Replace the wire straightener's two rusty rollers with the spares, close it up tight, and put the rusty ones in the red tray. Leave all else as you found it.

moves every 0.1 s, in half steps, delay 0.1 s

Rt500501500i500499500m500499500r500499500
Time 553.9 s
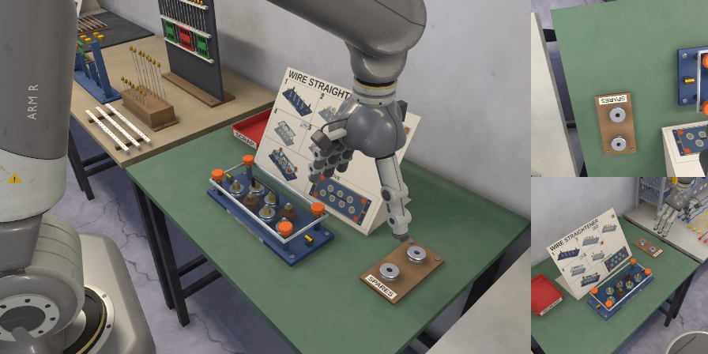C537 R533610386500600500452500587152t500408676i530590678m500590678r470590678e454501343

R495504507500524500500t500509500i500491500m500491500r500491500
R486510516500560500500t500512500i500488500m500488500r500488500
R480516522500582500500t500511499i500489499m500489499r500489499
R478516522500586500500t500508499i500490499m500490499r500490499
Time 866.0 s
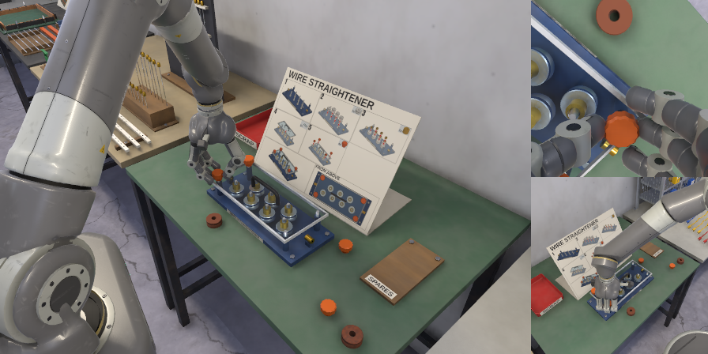C537 R461658471499600500409499540026t500476675i530514676m500526679r470514676e450525396

R496498502500612498500
R498498502500612498500
R498498502500612500500
R500498504500612500500
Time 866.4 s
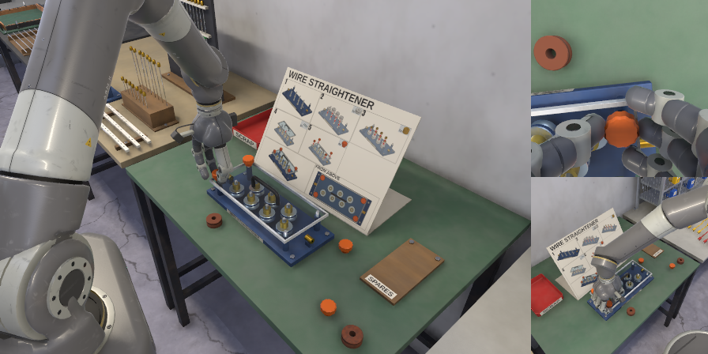C537 R461658471499600500470500596026t500476675i530514676m500525679r470514676e442525398

R500498504500612498500
R500498504500614498500e453504513
R502498504500612500500
R502498504500612500500
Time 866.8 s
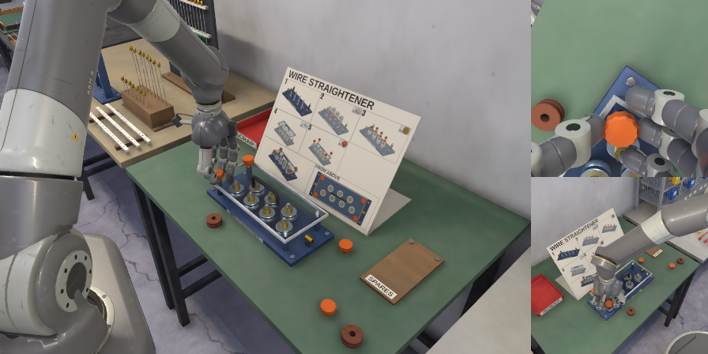C537 R460658471499600500553501585026t500476675i530514676m500525679r470514676e433526400

R502498502500612498500
R502498502500612498500
R504498502500612500500
R504498502500612500500e453516513
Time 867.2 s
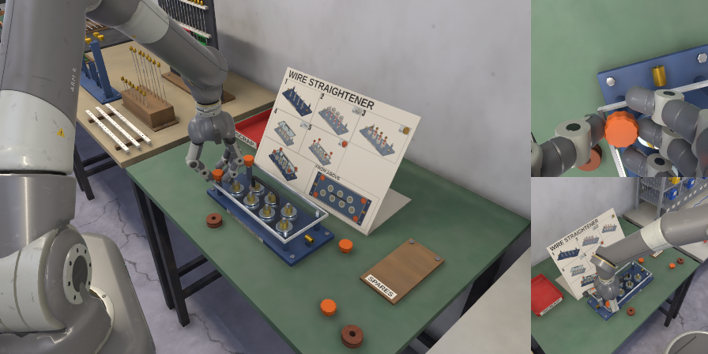C537 R460658471499600500599501515026t500476675i530514676m500525679r470514676e424528403

R504498500500612498500
R504498500500612498500
R504498500500612500500
R504498498500612500500
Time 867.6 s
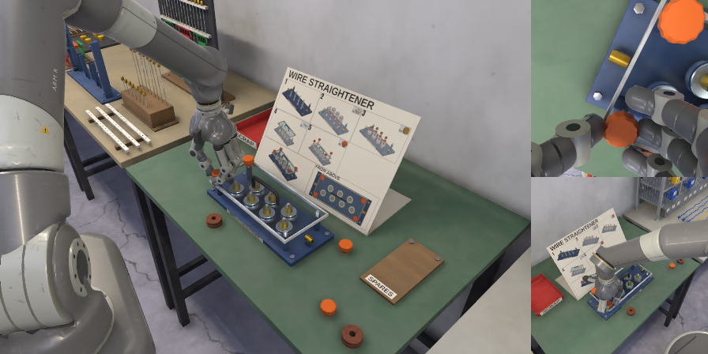C537 R460658471500600500576500435026t500476675i530514676m500525679r470514676e414532405

R502498498500612500500
R502498498500612500500
R502498498500612500500
R502498498500612500500e449540513
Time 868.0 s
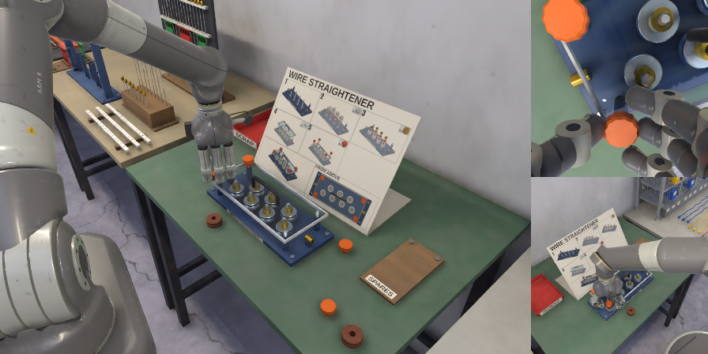C537 R461658471499600500500500400026t500476675i530514676m500525679r470514676e404538408

R502498496500612500500
R500498496500612498500
R500498498500612500500
R498498498500586500500
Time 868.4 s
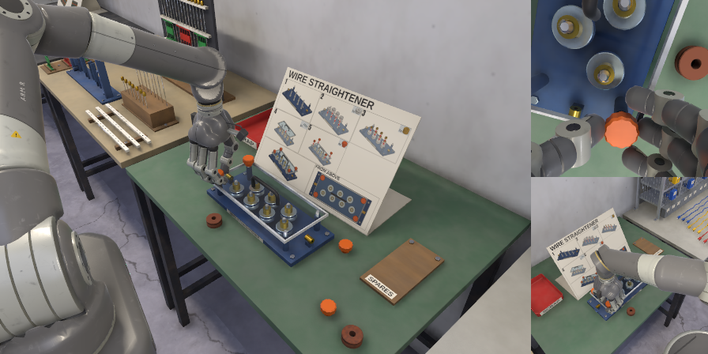C537 R460658471500600500425500434026t500476675i530514676m500526679r470514676e394548411

R502500496500542500500
hold
Rt500513496
Rm500486496
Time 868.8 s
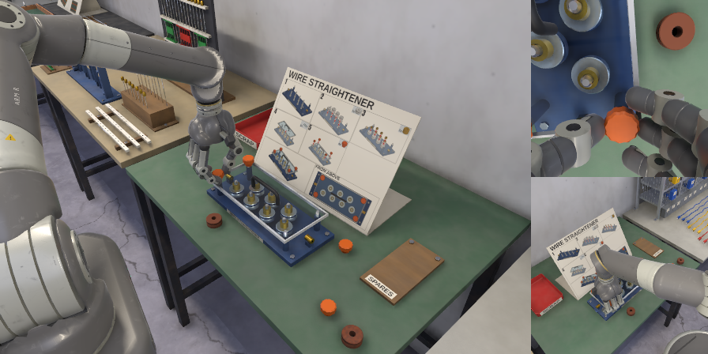C537 R460658472500600501414500449026t500476675i530514676m500525679r470514676e392550411

R500498498500500500500
hold
R500500498
hold
R500498498
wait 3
Rt500508497m500490497
Rt500502499m500497499
Rt500499500i500501500m500501500r500501500
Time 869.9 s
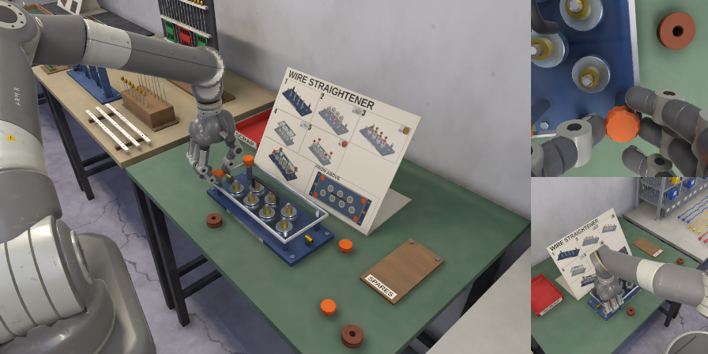C537 R460658472499600501414500449027t500476675i530514676m500526679r470514676e392550411

Rt500498500i500503500m500502500r500503500
Rt500497500i500504500m500503500r500504500
R500500500t500496500i500506501m500504500r500506501
R500500500t500487500i500516502m500509500r500515502
Rt500490500i500516502m500506499r500515502
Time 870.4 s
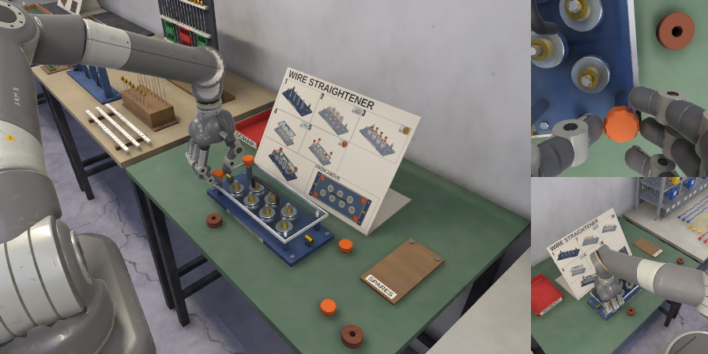C537 R460658472500600501414500449034t500472676i530518676m500530679r470519676e392550411

Rt500493500i500513501r500513501
Rr500507501
Ri500503500
hold
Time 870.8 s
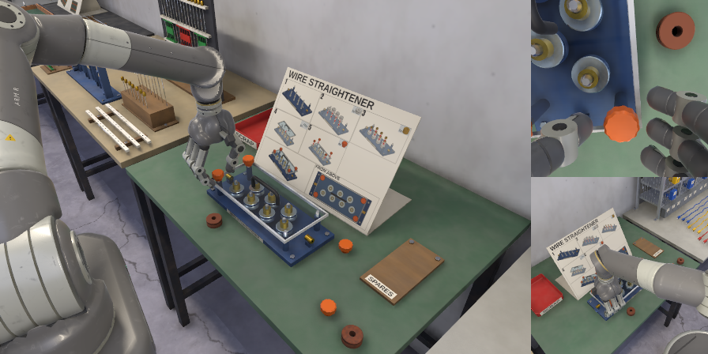C537 R460658472500600501414500449048t500464676i530534678m500535678r470534678e392550411

R500496498r500501500
R502478496498498500500
R505460489498488500500
R517450472500450500500
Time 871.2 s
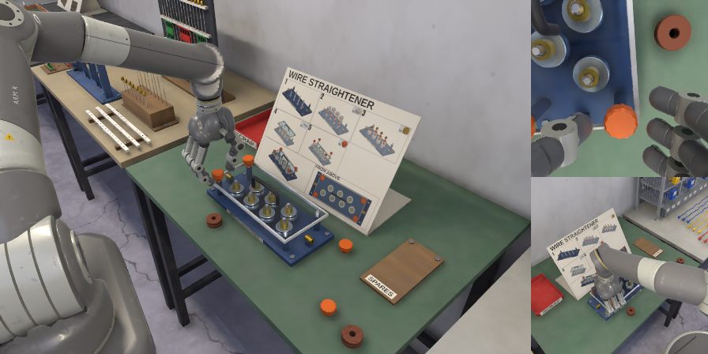C537 R461654471500600500416500446048t500464676i530534678m500535678r470534678e393547410

R533454448500418500500
R551472424500414500500
R561494409500418500500
R565508403500418500500
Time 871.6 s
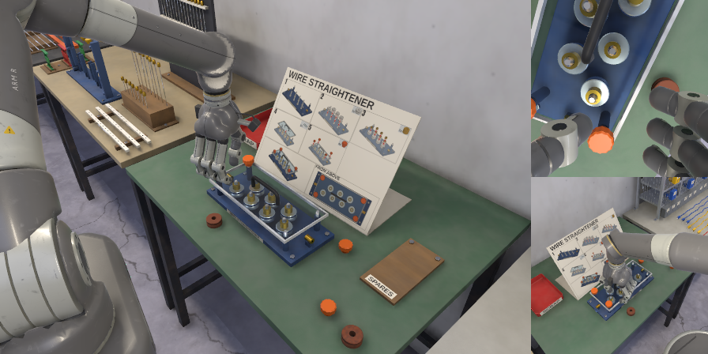C537 R471648456500600501464500407048t500464676i530534678m500535678r470534678e404530402

R566512401498416500500
R566512399498416500500
R566512399500416500500
R564512401500414500500
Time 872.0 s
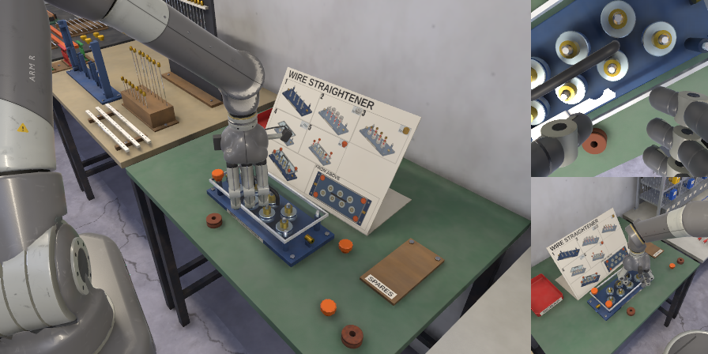C537 R486650434499600500527501404048t500464676i530534678m500535678r470534678e421519393

R564512401500414498500
R563512403500418498500
R563512405498420500500
R563512405498420500500
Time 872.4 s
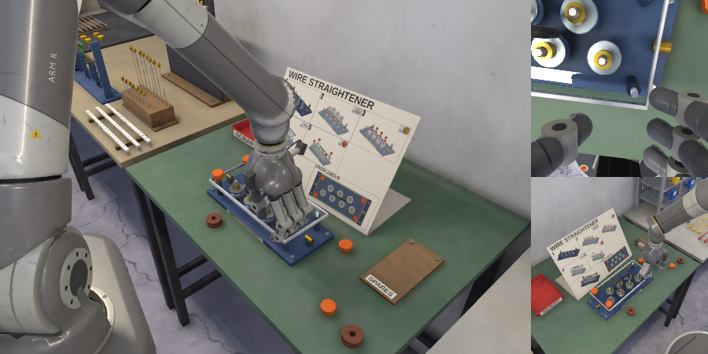C537 R500653413500600500579500439048t500464676i530534678m500535678r470534678e438512383

R563512407500418500500
R563512407500422500500
R563514405500426500500
R557524412500424500500
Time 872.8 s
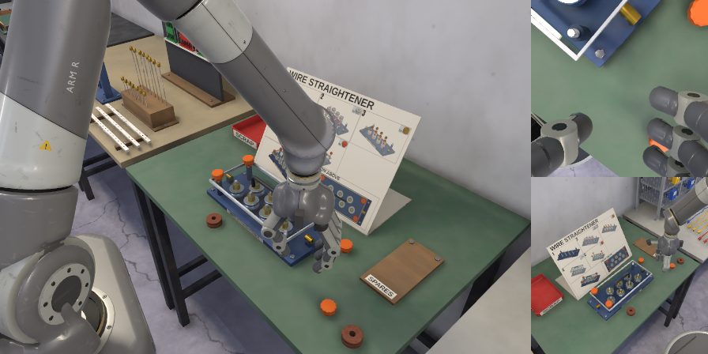C537 R514656392499600500600501495048t500464676i530534678m500535678r470534678e454511373

R552534420500420500500
R540540440500426498500
R523542468500440498500e547520491
R507534487500460500500
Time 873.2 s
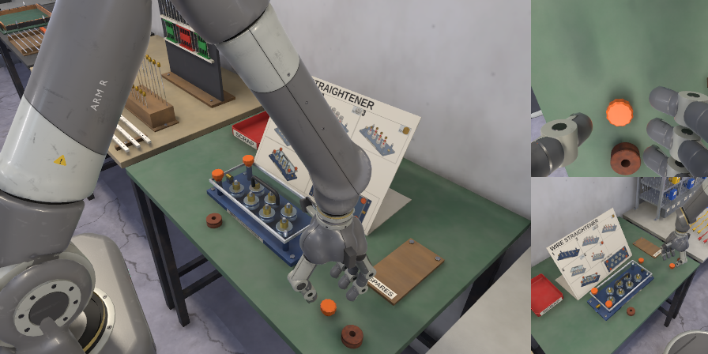C537 R523665379500600500588500548048t500463676i530534678m500535678r470534678e468514367

R500522496
R502510500500498498500
hold
R498500500
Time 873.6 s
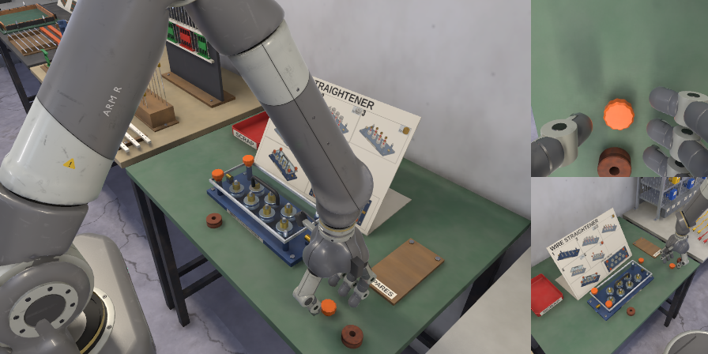C537 R523668379500600500584500554048t500463676i530534678m500535678r470534678e471516368

R500500498500500500500
hold
R500500500t500501500m500499500r500499500
R498508500
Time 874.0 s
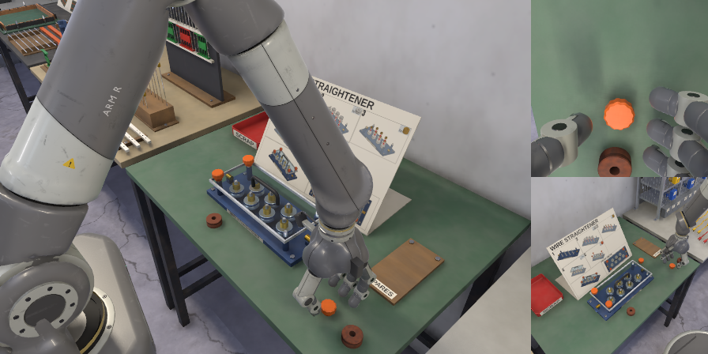C537 R523668378500600500584500554048t500464676i530534678m500535678r470534678e471516368

R498522500t500505499i500498500m500497500r500498500
R500530500t500503500i500496500m500496500r500497500
R500528500t500505499i500498500m500498500
R498518500t500509498i500495499m500495499r500495499
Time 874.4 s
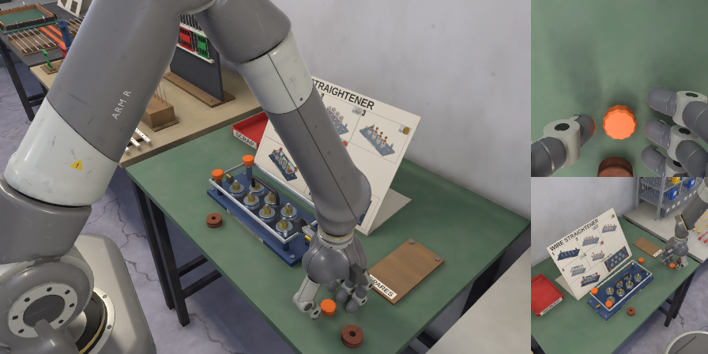C537 R523674378500600500584500554041t500467675i530531678m500532678r470532678e474519369

Rt500502500i500499500m500498500r500499500
Rt500506499i500496499m500495499r500496499
Rt500496502i500501501m500501501r500501501
Rt500498501m500500501
Rt500506501i500493501m500493501r500493501
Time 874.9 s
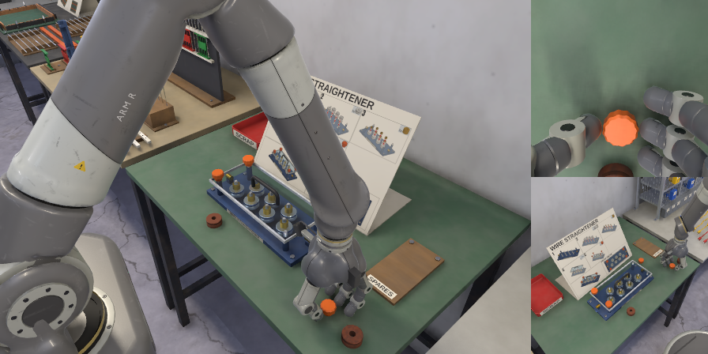C537 R522674378500600500584500554036t500470676i530530678m500529678r470530678e475519370

Rt500504500i500489500m500489500r500489500
Rt500505500i500489500m500494500r500493500
Rt500499500i500494500m500499499r500494500
Rt500504499i500500499m500496498r500499499
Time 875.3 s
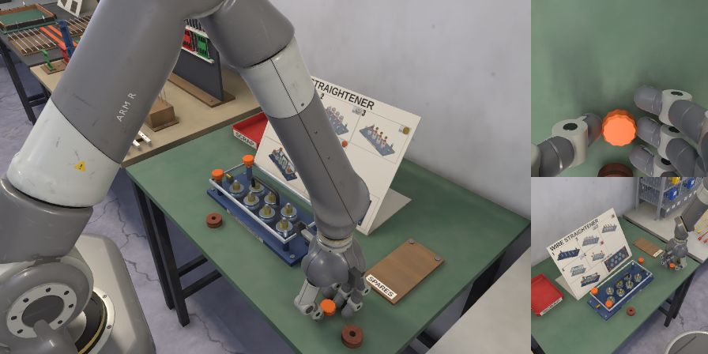C537 R522674378500600500584500554029t500473676i530519678m500525679r470521678e475519369

Rt500508498i500500499m500493498r500497499
Rt500513496i500498498m500491498r500496498
Ri500497499
R500488502500484500500i500496499m500489497r500497499
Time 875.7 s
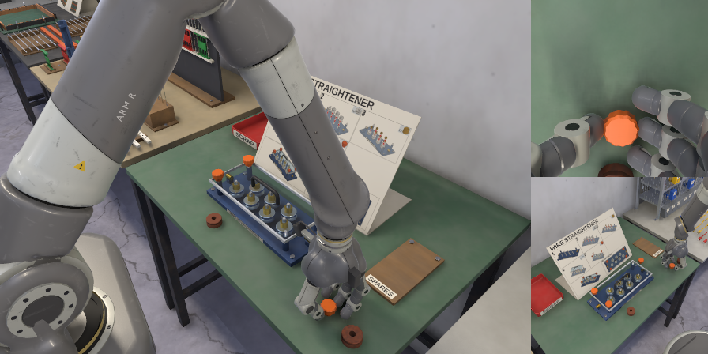C537 R522674378500600500584500554027t500476675i530518677m500526679r470517677e475519369

R500470504500458500500m500487496
R495458513500428500500m500486496r500498500
R486454524500404500500
R480454540500392500500
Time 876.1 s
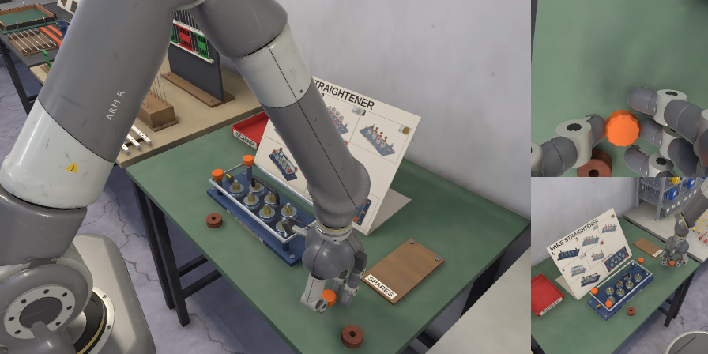C537 R521666381500600500547500588026t500477675i530516676m500527679r470515676e471514363

R473454555500390500500
R470456565498392500500
R467460572498392500500
R465466574500392502500e484492498
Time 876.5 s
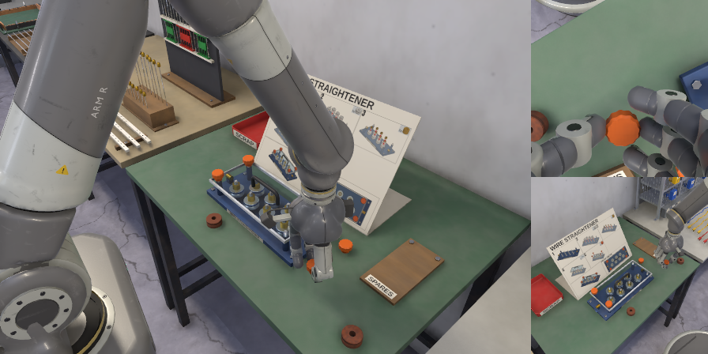C537 R514657395501600500465501594026t500477675i530515676m500527679r470515676e466509359

R467468572500394502500
R467470570500394502500
R467474570500392500500
R470486563500390500500
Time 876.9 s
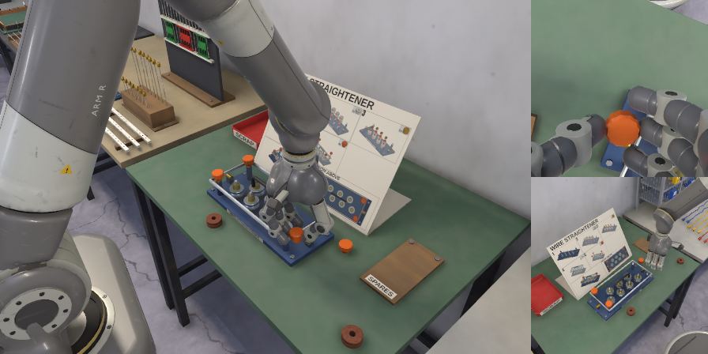C537 R507650411500600499407501537026t500477675i530515676m500527679r470515676e464509359

R475500551500390502500
R483516534500396502500
R492526519502406502500
R497526508502436502500
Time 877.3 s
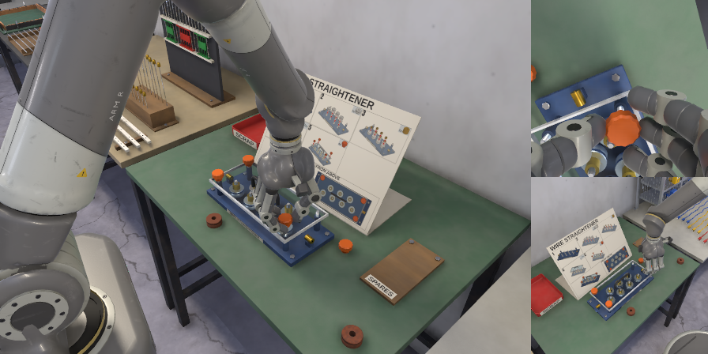C537 R503653419500600499408500460026t500477675i530515676m500527679r470515676e470512360

R498518502502472500500
R500510500
hold
hold
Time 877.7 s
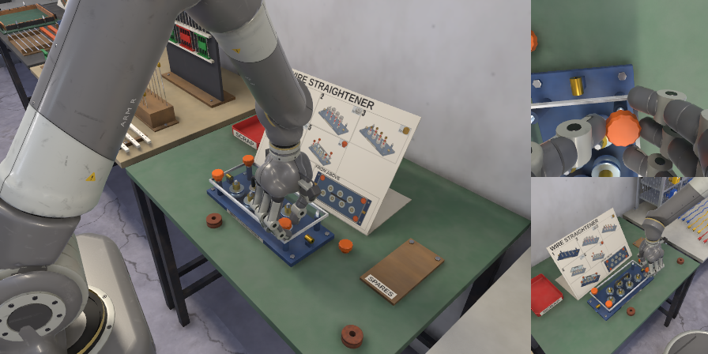C537 R503655419500600500414500449026t500477675i530515676m500527679r470515676e472513360

R500500498
Rm500485496
hold
R500500500
R500504500
R500506500
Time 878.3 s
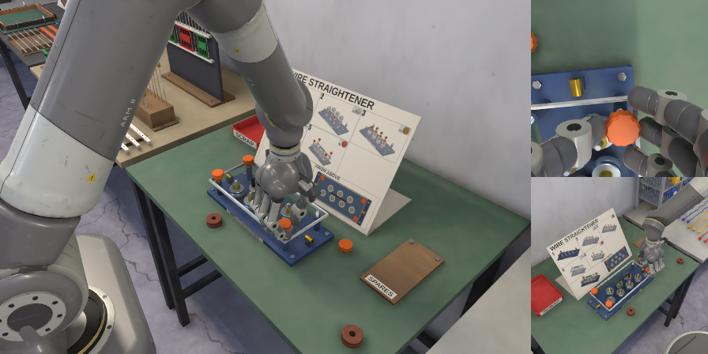C537 R503655419500600500414500449026t500477675i530515676m500526680r470515676e472513360

R500508500
R500508500
hold
hold
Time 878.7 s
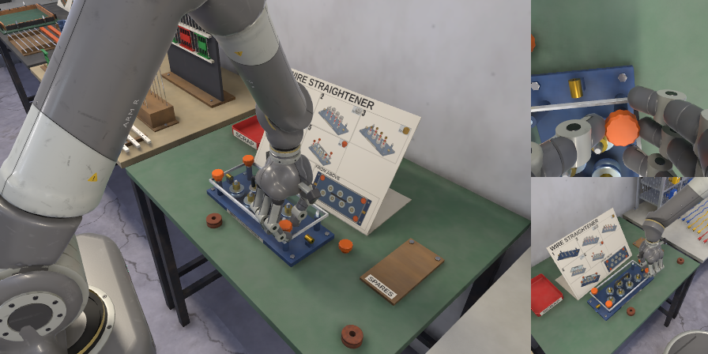C537 R503657419500600500414500449026t500476675i530515676m500525679r470515676e473514361

R498502498500504500500
R498502498500512500500
R500502498500528500500
R500502498500550500500e484496516
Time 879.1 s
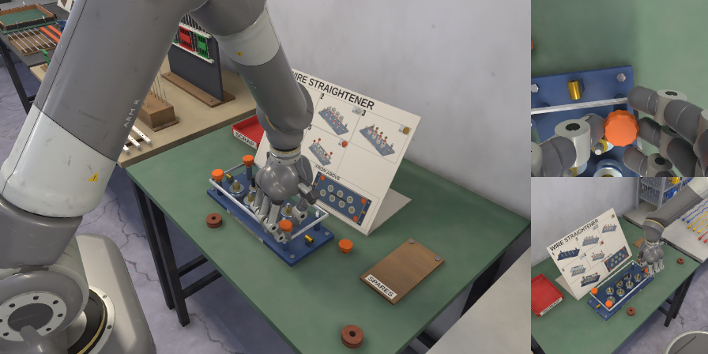C537 R503657419500600500410500455026t500475676i530515676m500525679r470515676e472514362

R500502498500578500500
R498502498500602498500
R498502498500612498500
R498502498500614500500
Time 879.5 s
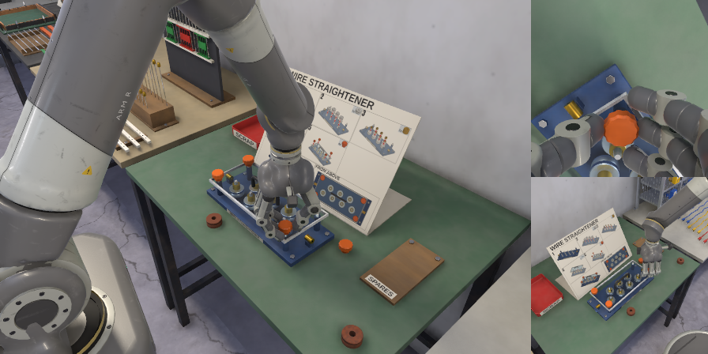C537 R503657419500600500402500517026t500475676i530515676m500525679r470515676e467513366

R498502498500614500500
R498502498498614500500
R498502498498614500500
R498502500500614500500e469500529
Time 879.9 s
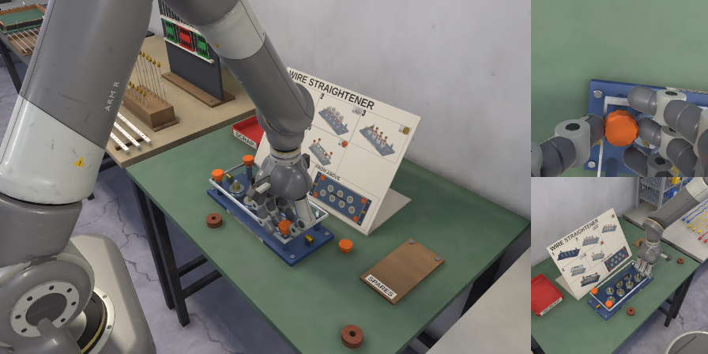C537 R503657419499600500449500586026t500475676i530515676m500525679r470515676e462512371

R498502500500614498500
R498502500498614498500
R498502500498614500500
R498502500500614500500
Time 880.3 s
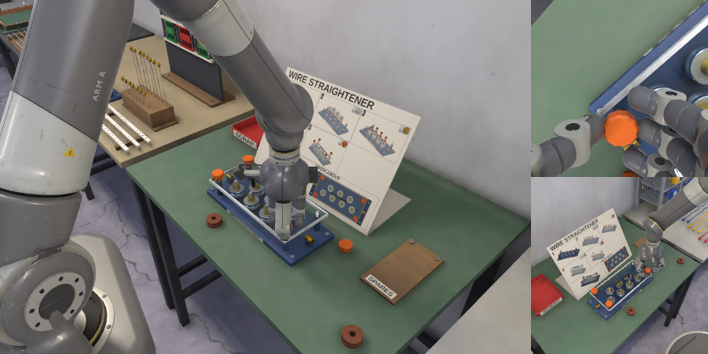C537 R503657419500600500533500594026t500475676i530515676m500525679r470515676e455513376

R498502500500612500500
R498502502500612500500
R498502502498614500500
R498502502498614500500
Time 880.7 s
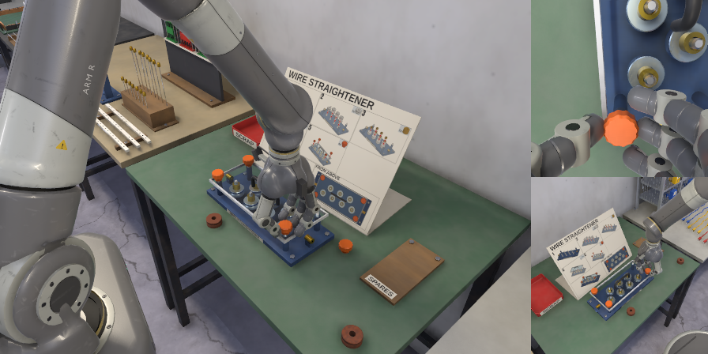C537 R502657419500600500593500537026t500475676i530515676m500525679r470515676e449514382

R500502502500614500500e463516536
R500502502500614500500
R500502502500612500500
R500502500500612500500
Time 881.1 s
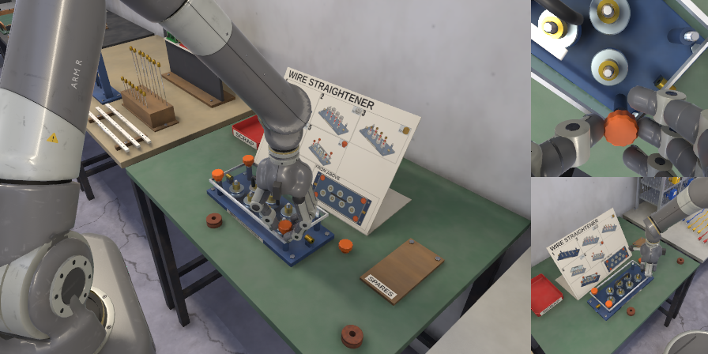C537 R502657419500600500588500453026t500475676i530515676m500525679r470515676e441517389

R500502500500614500500
R502502500500614500500
R502502500500614500500
R502502500500614500500
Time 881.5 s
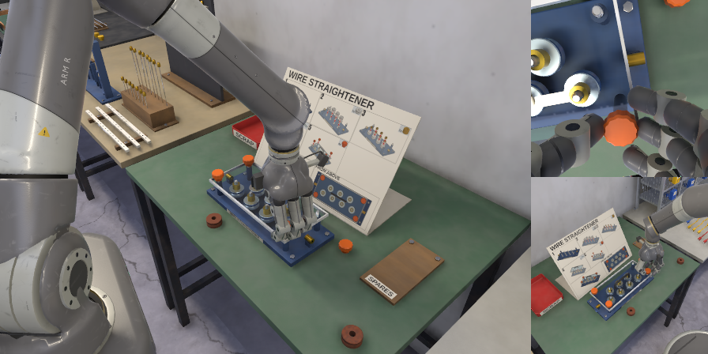C537 R503657419500600500522500402026t500475676i530515676m500525679r470515676e433522397

R502502500500612500500
R502502498500612500500e456546545
R502502498500614500500
R500502498500614500500
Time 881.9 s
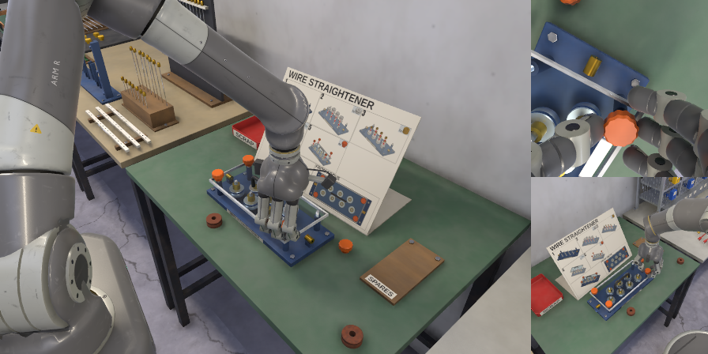C537 R503657419500600500440500420026t500475676i530515676m500525679r470515676e423531406

R500502498500614500500
R500502498500606500500
R500502498500566500500
hold
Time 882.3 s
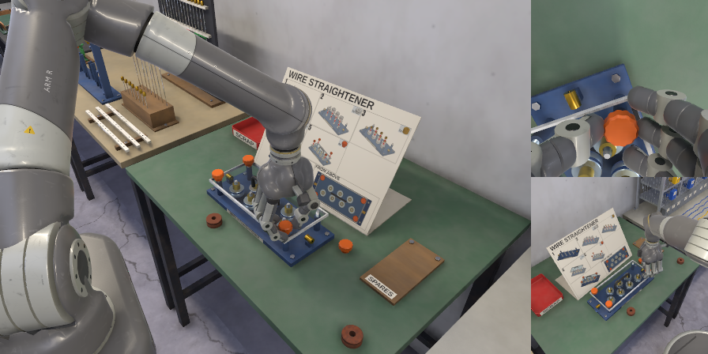C537 R503657419500600500401500487026t500475676i530515676m500525679r470515676e417541412

hold
hold
Rt500505499m500493498
R500502500500498498500t500501500m500499500
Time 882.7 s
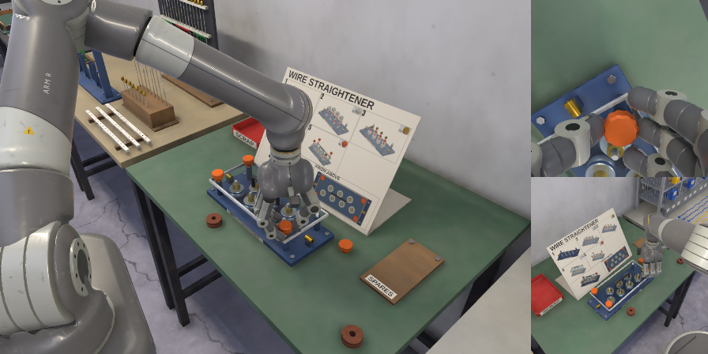C537 R503657419499600500400499490026t500475676i530515676m500525679r470515676e417541412

R500502500500490498500t500498500i500502500m500501500r500502500
R500502498500474500500t500497500i500503500m500503500r500503500
R500502498500438500500t500496500i500505500m500504500r500505500
R500500500500404500500t500493500i500511501m500506500r500512501
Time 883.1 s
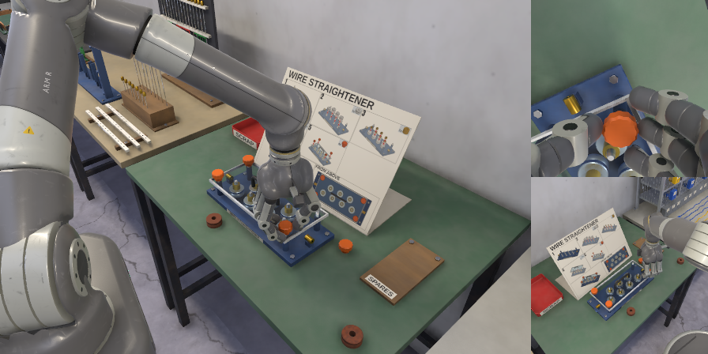C537 R503658419500600500406500466032t500472676i530518676m500528679r470517676e418538410

R498498500500388500500i500511501m500504499r500512501
R500498500500384500500t500497500i500509501m500501499
R500498500500386500500i500505501r500505501
R500498500500386500500
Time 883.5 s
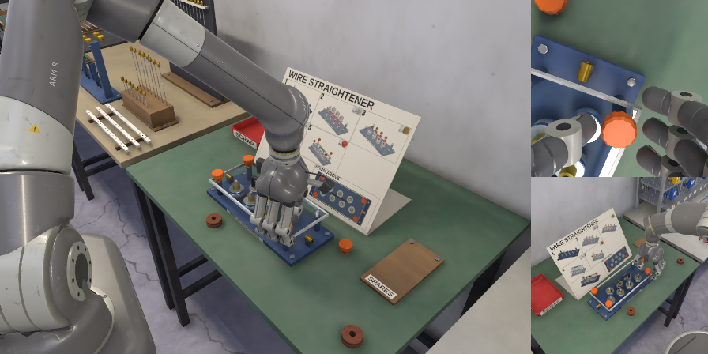C537 R503658419500600500465500406040t500467676i530529677m500531678r470529678e427527402

R500500500500386500500
R500500500500386500500r500501500
R500498500500386502500i500501500
R500498498500386502500
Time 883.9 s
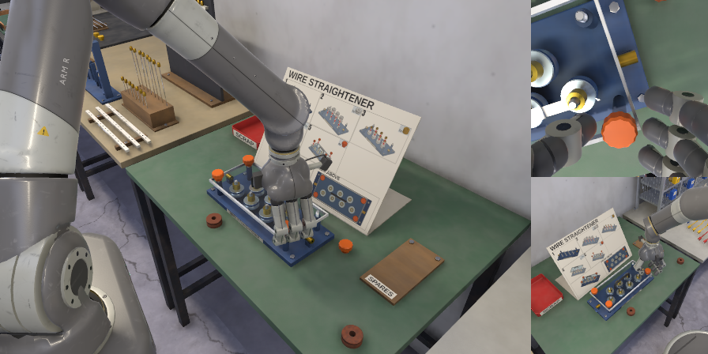C537 R503658419500600500551500414040t500467676i530530678m500531678r470530678e437520393

R500500500500386500500
R500500500500386500500
R498498500500386500500
R500498500500386502500
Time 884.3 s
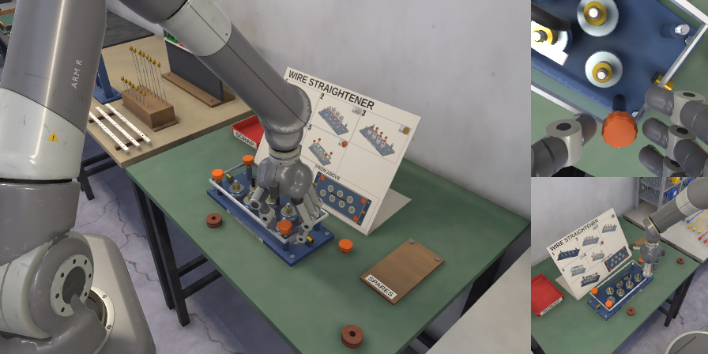C537 R503658419500600500599500484040t500467676i530531678m500531678r470530678e445515385

R500500500500384502500
R500500500500386502500e530492475
R500500498500386500500
R500500498500386500500
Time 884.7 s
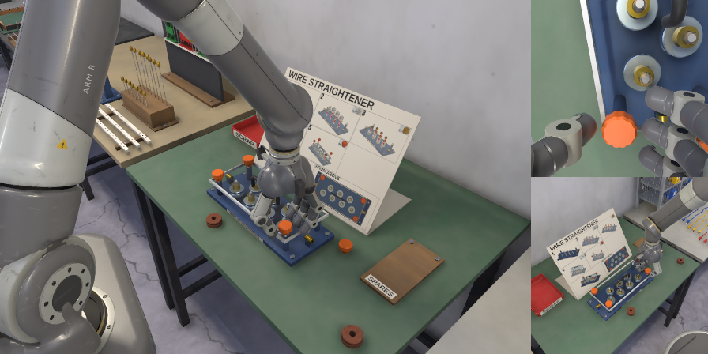C537 R503657419500600500575500567040t500467676i530531678m500531678r470531678e452513379

R500500500500386502500
R502498502500386502500
R500498500500386500500
R500500498502386500500
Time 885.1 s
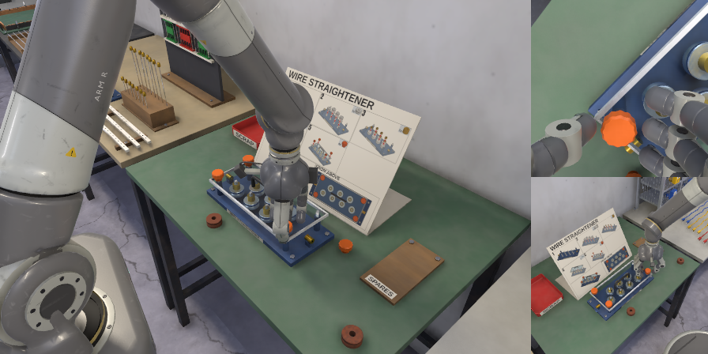C537 R503657419500600500496500600040t500467676i530531678m500531678r470531678e459512373

R500500498500386502500e524500479
R500500500500386502500
R498500502500386500500
R500500500500386500500
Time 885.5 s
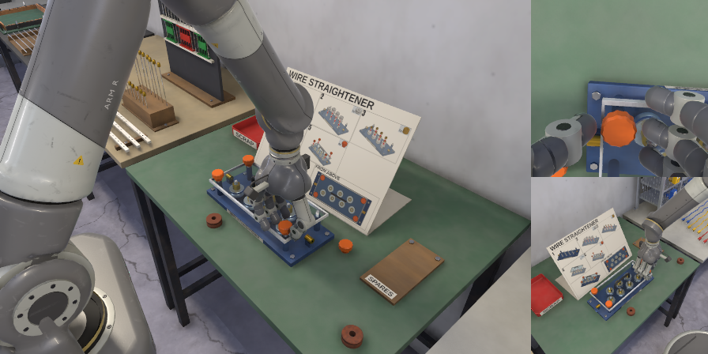C537 R503657419500600500420500560040t500467676i530531678m500531678r470531678e464512368

R500500498500384500500
R502500500500386500500
R500500500500386500500
R500500500500394502500
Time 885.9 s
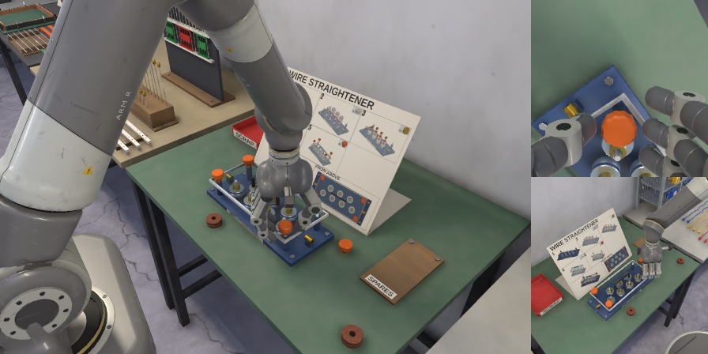C537 R503657419500600500403500476040t500467676i530531678m500531678r470531678e470513363

R500500500500434502500e513504489
hold
hold
hold
